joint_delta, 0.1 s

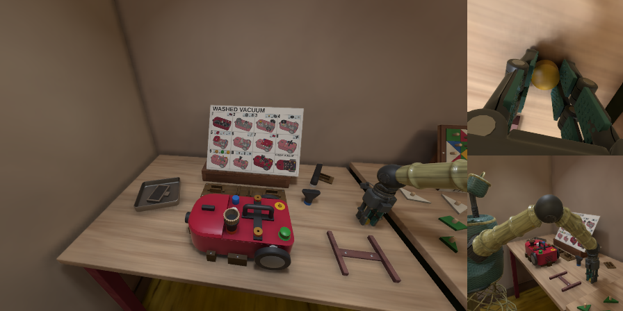R joints 129 38 23 99 -59 -51 20, 765 -359 22, 1 -1 -100, 21 -98 1, 29. Torso joints 591. Base. Camera 135 29 626, 81 28 -52, 33 -94 0

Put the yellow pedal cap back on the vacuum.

R504499500503502499502490 B500500500
